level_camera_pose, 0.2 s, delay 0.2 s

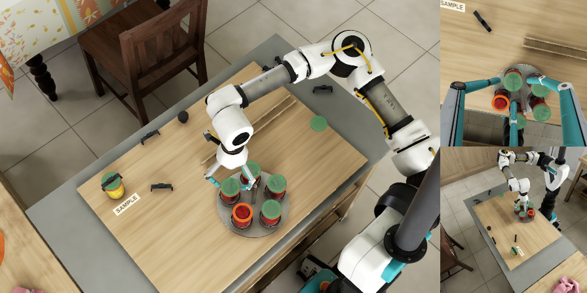R 27 1310 610, 0 100 0, 92 0 39, 68, tips 0 -41 199, 35 21 199, -35 21 199. Base. Camera 1461, 0 88 48, 100 0 0
R507827403500600500592500539068t500500500i500500500m500500500 B500500500

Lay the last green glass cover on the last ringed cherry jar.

R525823419500600500592500539071t500498501m499500500
